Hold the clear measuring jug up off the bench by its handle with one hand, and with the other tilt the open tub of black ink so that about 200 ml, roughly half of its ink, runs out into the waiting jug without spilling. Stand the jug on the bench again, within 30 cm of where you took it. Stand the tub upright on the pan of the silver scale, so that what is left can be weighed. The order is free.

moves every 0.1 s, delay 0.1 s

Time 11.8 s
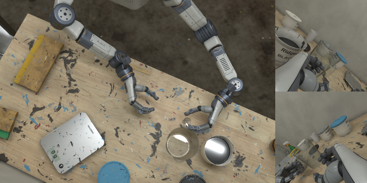C577 R511795306590524465463500407031t515524624i521570625m504570625r488571622l473573609e427753376 L546794289403521488487500599031t515476625i521430625m504430625r488430622l472428609e565793381

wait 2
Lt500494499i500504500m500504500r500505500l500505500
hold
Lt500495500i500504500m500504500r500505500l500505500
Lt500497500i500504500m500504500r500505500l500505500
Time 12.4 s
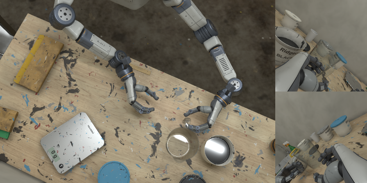C577 R511795306590524465463500407031t515524624i521570625m504570625r488571622l473573609e427753376 L545794289403521488487500599024t515472624i521433625m504433625r488434622l472431609e565794381

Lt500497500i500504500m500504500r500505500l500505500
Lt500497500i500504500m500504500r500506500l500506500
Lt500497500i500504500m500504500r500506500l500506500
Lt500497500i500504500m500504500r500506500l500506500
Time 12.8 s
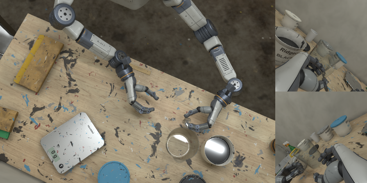C577 R511795306590524465463500407031t515524624i521570625m504570625r488571622l473573609e427753376 L545794289403521488487500599016t515468624i521438625m504438625r488439622l472438609e565794381

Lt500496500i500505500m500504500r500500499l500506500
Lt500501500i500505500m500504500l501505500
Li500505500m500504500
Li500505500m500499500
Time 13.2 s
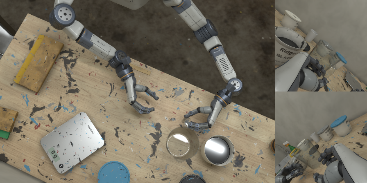C577 R511795306590524465463500407031t515524624i521570625m504570625r488571622l473573609e427753376 L545794289403521488487500599009t515467625i521444625m504442625r487442621l472445610e565794381

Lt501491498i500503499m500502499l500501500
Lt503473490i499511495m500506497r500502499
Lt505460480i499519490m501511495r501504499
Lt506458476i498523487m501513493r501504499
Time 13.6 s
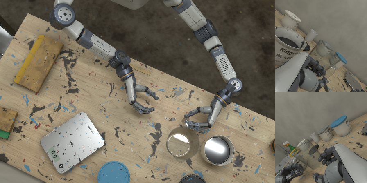C577 R511795306590524465463500407031t515524624i521570625m504570625r488571622l473573609e427753376 L545794289403521488487500599006t515465624i521446626m504443625r487442621l473447610e565794381

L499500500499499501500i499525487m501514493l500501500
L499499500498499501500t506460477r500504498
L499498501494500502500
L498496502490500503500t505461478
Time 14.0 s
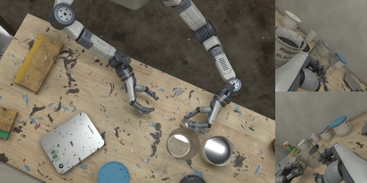C577 R511795306590524465463500407031t515524624i521570625m504570625r488571622l473573609e427753376 L545794289403520487487501599004t516463623i522445626m506443625r488443621l472448610e564794381

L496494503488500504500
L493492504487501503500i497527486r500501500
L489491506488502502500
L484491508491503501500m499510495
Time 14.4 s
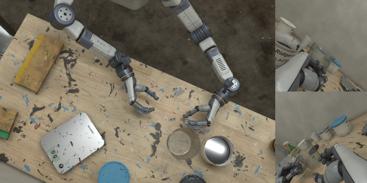C577 R511795306590524465463500407031t515524624i521570625m504570625r488571622l473573609e427753376 L543791290402513485487517598003t519463623i522444626m506446624r488446619l472448610e560798381

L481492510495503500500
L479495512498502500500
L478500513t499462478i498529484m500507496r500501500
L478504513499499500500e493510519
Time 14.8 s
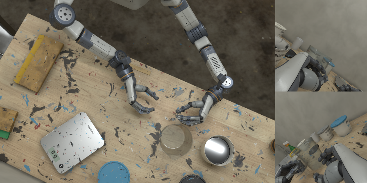C577 R511795306590524465463500407031t515524624i521570625m504570625r488571622l473573609e427753376 L535788294402512487490525596002t520462623i521443626m504448624r488446619l472448610e556802385

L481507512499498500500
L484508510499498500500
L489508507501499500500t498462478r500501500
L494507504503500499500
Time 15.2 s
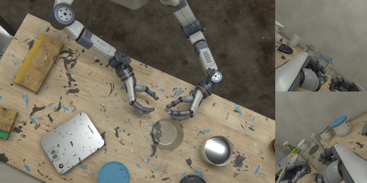C577 R511795306590524465463500407031t515524624i521570625m504570625r488571622l473573609e427753376 L527791299402512485488526596002t519462623i521443626m503448624r488447619l472448610e553806392

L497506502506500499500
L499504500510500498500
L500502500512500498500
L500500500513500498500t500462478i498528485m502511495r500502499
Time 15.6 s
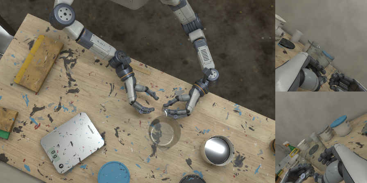C577 R511795306590524465463500407031t515524624i521570625m504570625r488571622l473573609e427753376 L525794300402515485488517598003t517463623i521444626m503446624r488447620l472448610e554806395

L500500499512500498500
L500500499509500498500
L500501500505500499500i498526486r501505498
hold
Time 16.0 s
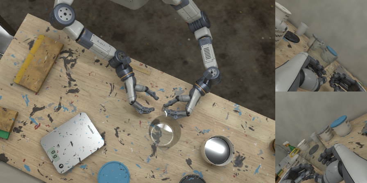C577 R511795306590524465463500407031t515524624i521570625m504570625r488571622l473573609e427753376 L525794300403520488488501599003t515463624i521446625m505444625r487445621l472448610e560802395

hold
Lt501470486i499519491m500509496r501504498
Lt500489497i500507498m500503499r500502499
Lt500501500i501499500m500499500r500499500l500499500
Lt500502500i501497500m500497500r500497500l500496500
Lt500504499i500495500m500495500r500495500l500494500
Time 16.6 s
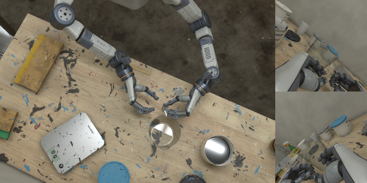C577 R511795306590524465463500407031t515524624i521570625m504570625r488571622l473573609e427753376 L525794300403520489488500599006t515466624i521445626m505444625r488444621l472448609e561802395

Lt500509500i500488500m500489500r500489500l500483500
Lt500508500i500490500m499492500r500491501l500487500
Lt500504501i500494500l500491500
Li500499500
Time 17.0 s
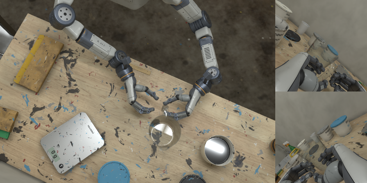C577 R511795306590524465463500407031t515524624i521570625m504570625r488571622l473573609e427753376 L525794300403520489488499599025t515473624i521434625m505434625r488434621l472433610e561802395

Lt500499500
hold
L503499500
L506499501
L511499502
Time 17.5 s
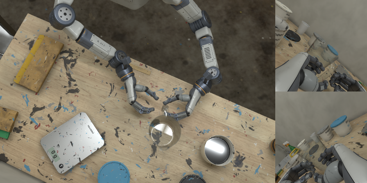C577 R511795306590524465463500407031t515524624i521570625m504570625r488571622l473573609e427753376 L525794300403520489488499599026t515474624i521433625m504433625r488433622l472431610e561801395

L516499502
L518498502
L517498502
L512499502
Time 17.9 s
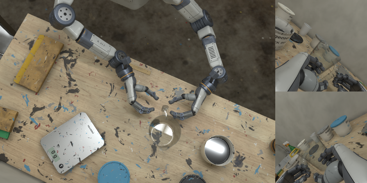C577 R511795306590524465463500407031t515524624i521570625m504570625r488571622l473573609e427753376 L532793301403520489488499599026t515474624i521433625m504433625r488433622l472431610e562800395

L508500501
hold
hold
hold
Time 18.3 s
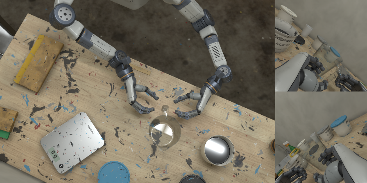C577 R511795306590524465463500407031t515524624i521570625m504570625r488571622l473573609e427753376 L535793302403520489488499599026t515473624i521433625m504433625r488433622l472431610e563800395

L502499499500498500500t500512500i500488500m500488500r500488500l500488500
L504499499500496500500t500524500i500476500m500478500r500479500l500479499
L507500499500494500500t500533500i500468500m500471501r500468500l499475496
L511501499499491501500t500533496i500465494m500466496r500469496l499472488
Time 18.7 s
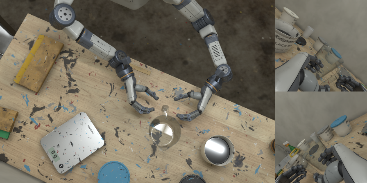C577 R511795306590524465463500407031t515524624i521570625m504570625r488571622l473573609e427753376 L536793301403520485484499599060t515491625i521415626m504416626r488416622l472414610e563800396

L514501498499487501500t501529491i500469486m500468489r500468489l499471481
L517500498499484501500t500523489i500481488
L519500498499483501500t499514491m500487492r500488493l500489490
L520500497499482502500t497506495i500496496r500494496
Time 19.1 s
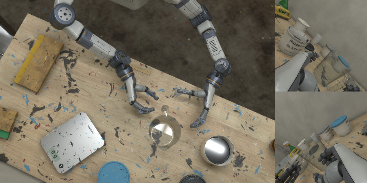C577 R511795306590524465464500407031t515524624i521570625m504570625r488571622l473573609e427753376 L543793300408519465465501593096t515528615i521379614m504380616r488380612l471382591e561802401

L519500497499482502500t500502498
L519500497499481501500
L519500496499481501500
L519501496499482502500t501500500
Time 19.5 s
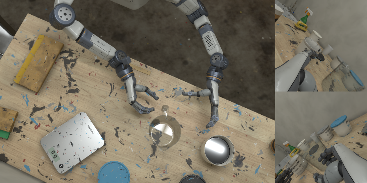C577 R511795306590524465464500407031t515524624i521570625m504570625r488571622l473573609e427753376 L553793297421516440440501580096t514531612i521377612m504376613r488376610l471379588e558804408

L519501496499483502500
L519500495499483501500
L518500493499484501500
L518500491499486501500
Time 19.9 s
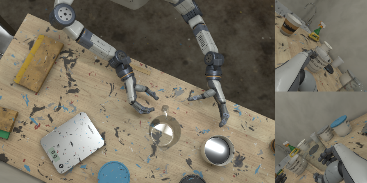C577 R511795306590524465463500407031t515524624i521570625m504570625r488571622l473573609e427753376 L562793295439513422421501562096t515531612i521377612m504376613r488375609l471379588e553807410

L519501488499488501500
L519501487499490501500
L518501485499492501500
L518501483499494501500
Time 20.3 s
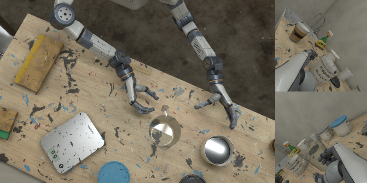C577 R511795306590524465463500407031t515524624i521570625m504570625r488571622l473573609e427753376 L571793289453510412412500547096t515531612i521377612m504376613r488375609l471379588e545811403

L518501484498495500500
L517501485498495500500
L514501487499495501500
L511501490500496501500
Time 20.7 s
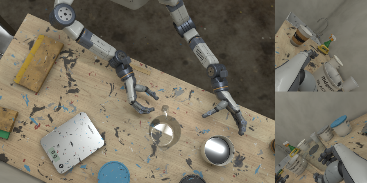C577 R511795306590524465463500407031t515524624i521570625m504570625r488571622l473573609e427753376 L579793282460508409409500541096t515531612i521377612m504376613r488375609l471379588e546810395

L508500494
L505500496500499500500
hold
L500500499500499500500
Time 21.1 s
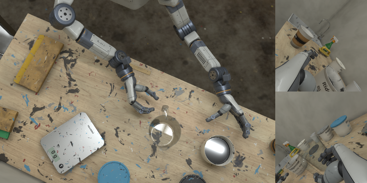C577 R511795306590524465463500407031t515524624i521570625m504570625r488571622l473573609e427753376 L582793280462507408408500538096t515531612i521377612m504376613r488375609l471379588e546809391

hold
hold
R501501500500499500500 L499502498t500496502i500503503m500504503r500504503l501502503
R502501499500498500500e498506501 L498503495
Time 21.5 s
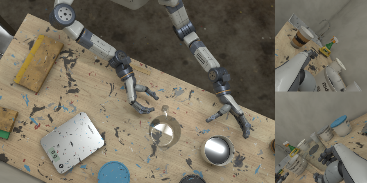C577 R511795306590524465464500407031t515524624i521570625m504570625r488571622l473573609e427753376 L582793280463507407407500537096t515531612i521377612m504376614r488376610l471380589e545809390

R503501497500496500500e498509501 L496504490t500498502i500499500m500501500l501503503
R504502496500495500500e499512501 L494506486t500492504i500503501m500502500
R505503495500496500500e500513502 L492508484t500499500i500502501m500501501
R506503495500496501500e502512502 L492508484499500500500t500496502i500505503m500502501
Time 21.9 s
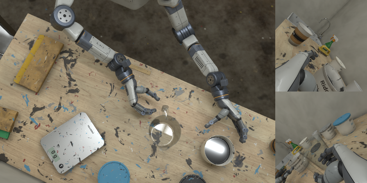C577 R513796305592524470469500405031t515524624i521570625m504570625r488571622l473573609e426757376 L580795275463507408407500537096t515524616i521380614m504379615r488379612l472383592e544809387

R508502496e506509501 L493507484t500485506i500510505m500506502
R509501497500499500500e508508500 L494506485t500502499i500499500m500499500
R510501498e509507500 L494506485m500498500
R509501497e508506501 L494506486
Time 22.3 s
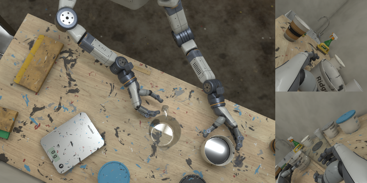C577 R517796303593525473472500404031t515524624i521570625m504570625r488571622l473573609e429761377 L577798268463506407407500537096t515520618i521384617m504381617r488379612l472383592e543808382

R508501497e508506501 L494505487t500504498m500499500
R507501498e508505500 L495505489
R505501499e506505500 L497503492
R504500499e503505501 L498502495
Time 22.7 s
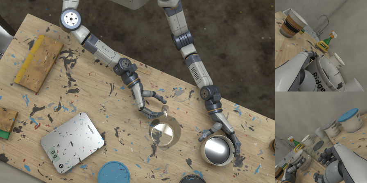C577 R520797302593525473472500404031t515524624i521570625m504570625r488571622l473573609e432764377 L575801262463506407407500537096t515526615i521380616m504380617r488379612l472383592e543806378

L499501497
hold
hold
hold
Rt500505500i500495500m500496500r500495500l500495500 Lt500496503i500505504m500505504r500509507l500509507
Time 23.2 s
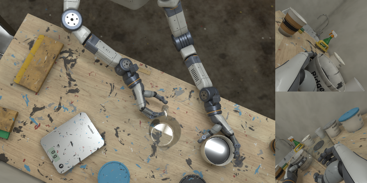C577 R521797302593525473472500404031t515524624i521570625m504570625r488571622l473573609e433765377 L574801261463506407407500537096t515526615i521380616m504380617r488379612l472383592e543805376

Lt500495503
Ri500495500m500496500r500494500l500495500 Li500507504m500506503r500505503l500503503
Rt500504500i500495500m500496500r500494500l500495500 Li500506503m500506503r500503501l500501501
Ri500495500m500496500r500494500l500495500 Lt500499501
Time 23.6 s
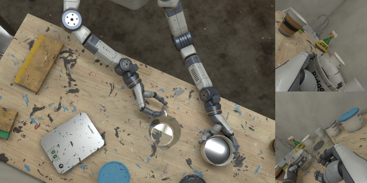C577 R521797302593525473472500404022t515528624i521564625m504565625r488564622l472567609e433765377 L574801261463506407407500537096t515521618i521387620m504386621r488387618l472389598e542805376

Rt500503500i500494500m500496500r500494500l500495500 Lt500498501i500501500r500501501
Rt500504500i500494500m500496500r500494500l500495500 Lt500497502
Rt500504500i500494500m500496500r500494500l500495500 Lt500498501r500502502l500503502
Rt500504500i500494500m500495500r500494500l500495500 Lt500493502i500503501m500502500r500502501l500503503
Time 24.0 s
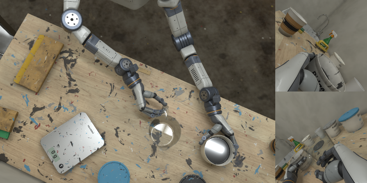C577 R521797302593525473472500404011t515533624i521557626m504560625r487557622l472560609e433765377 L574801261463507407407500537096t515519620i521389621m504389623r488389619l472391599e542805376

Rt500502500i500496500m500495500r500499499l500494500 Lt500485504i500508503m500504501r500500499l500499500
Rt500499500i500499499m500495500r500500499 Lt500479504i500512504m500506501r500504501l500503502
Rm500498500
Rt501519494i499488496m500497498r500498499l501496500 Lt500485503m500504501r500504502
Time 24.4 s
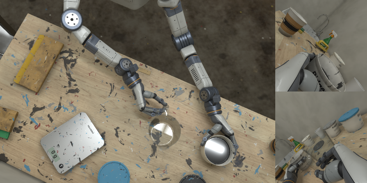C577 R521797302593525473472500404008t515532625i521554626m504555626r487555621l472554609e433765377 L574801261463507407407500537096t515511622i521391621m504392623r488392620l472394601e543805377

Rt504536484i498480492m500493496r501496499 Lt500488503i500508503m500503501r500501500
Rt506545474i498474487m501489493r501495498 Lt500491502i500507503
Rt506543475 Lt501493501i500505502m500501500r500499500
Ri496473486m501487494r500496498l500499500 Lt501496501i500504502m499500500r500503501
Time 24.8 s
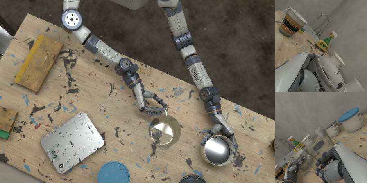C577 R521797302593525473472500404003t515536624i522554626m504555625r488552621l473550609e433765377 L574801261463506407407500537096t515512622i521390622m504392624r488392620l472396602e543805377

Ri497472486 Lt500499500i500503501m500499500r500499500
Lt500502499i500503501
Lt500502499i500502501
Lt500502499m500499500
Lt500490502i500507502m500502500r500502501
Lt501473505i499516504m500507501r500504501
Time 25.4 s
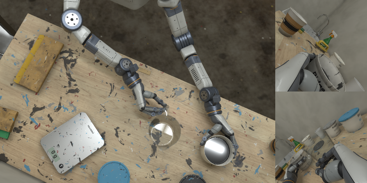C577 R521797302593525473472500404003t515536624i522553626m505555625r487552620l473549609e433765377 L574801261463506407407500537096t515515621i521389622m504391624r488391621l472396602e542805376

Lt501457503i499524505m500512502r500506502
Lt501456501i499524505m500512501r500506502
L500499500t501455501i500525505r500508502l500501501
R500500500498500500500 L500496500m500512501r500507502
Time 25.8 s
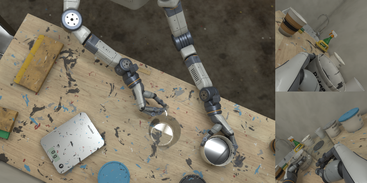C577 R521797302593525473472500404003t515536624i522553626m505555625r487552620l473549609e433765377 L574801261463507407407500537096t515511622i521392622m504393624r488394622l472396602e543805377

R500499500495500500500e498515505 L500492499i500526505
R499497500492500500500e498521507 L500485499500500499500
R498495500489500501500 L500478500
R498494501487500501500i497471485m500488493r501499500 L498473501499501500500t504456500l500502501
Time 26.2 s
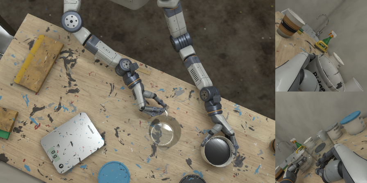C577 R521796302593522471472491404003t516537624i522554627m505554625r488550619l473549609e432770379 L574797261463508408407500538096t513510623i520391622m503393624r487393622l472397603e541805376

R495491500487500500500 L494471502500503500500
R489487499489499500500t504540477i497469484r500499500 L489468504500504499500t503457500i500528506m501515502r501509502l500501501
R483482499492498500500 L482467506499506498500t501458500i500530506l500499500
R479477499495498500500i497468483m500491495 L475465507499509498500t501459500l500501500
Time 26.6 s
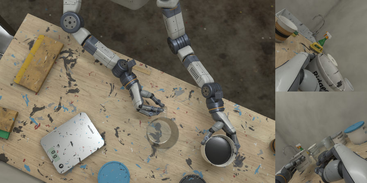C577 R517791301593518469473475407001t519538624i521556627m505552624r488548619l473549609e431776381 L570785262458508409409501542096t515509623i520389621m503391624r487392621l471396603e538805373

R478475498498498500500 L472464509499512498500l500503502
R480475498499497500500t500540477m500493496r500499500 L471463510498513498500t500459500l499500500
R487478499499496501500 L473464511498514497500e518494501
R494482501499496501500 L475465511499515497500e522491500
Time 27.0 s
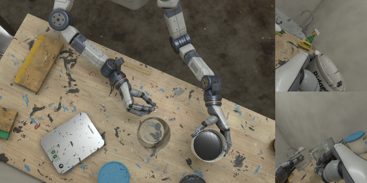C577 R509781300594518472477472407001t520538624i521556627m503551623r488547619l473549609e421770380 L558770266444508418418504557096t515509623i520389621m503391624r487392621l471397603e541804373

R500485503499497500500t499539477i497467482r500499500 L479469511499514497500e521489498
R504489503499497500500 L484473510499513497500
R506492503 L489479508499510498500
R505495502500499500500t498539478i497466482r500499500 L493486506499507499500
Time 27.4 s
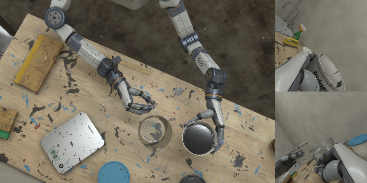C577 R509776301595518476482472406001t520538624i521557627m503551623r488546619l473549609e419767380 L548758271429511431431508572096t515509623i520389621m503391624r487392621l471396603e549800373

R503497502 L496492503t500460500i501531506l501501500
L499496501
Rt497539478m502494497r500499500
hold
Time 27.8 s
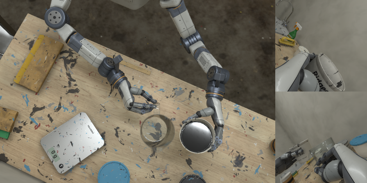C577 R510775301595518477482472406001t519538624i521557627m503551623r488546619l473549609e419765379 L547756272426511434435509575096t515509623i521389621m503391624r487392621l472397602e551798372

L500498501
Lt499461500m501517502l499500500
Rt496538478r501499500
R500499501 L500498501
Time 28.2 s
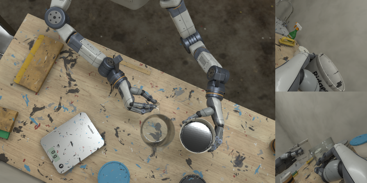C577 R510775301595518477482472406001t519538624i521557627m505552624r488545619l473549609e419765379 L547756272426511434434509575096t514509623i521389621m503391624r487391621l471396602e551798372

hold
hold
Rt495538478i497466481 L500498501
hold
hold
